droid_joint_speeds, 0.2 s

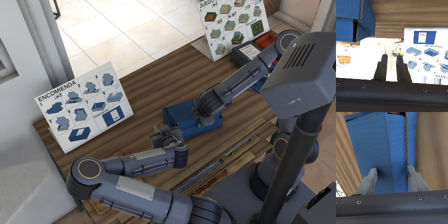R joints 18 45 56 123 -92 69 17, 443 -108 93, 45 -13 -88, -85 24 -47, 58. L joints 34 56 63 141 -152 72 107, 461 70 141, 87 -25 -43, 27 96 -1, 16. Torso joints 540. Base. Camera -222 480 1150, 55 -36 -76, -59 -81 -3

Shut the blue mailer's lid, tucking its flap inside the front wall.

[0.25, 0.17, 0.21, -0.77, 1.38, 0.17, -1.37, 0.46, -0.01, 0.01, -0.01, -0.01, -0.01, 0.00, 0.00, 0.85, -0.001, 0.000, 0.000, 0.00]
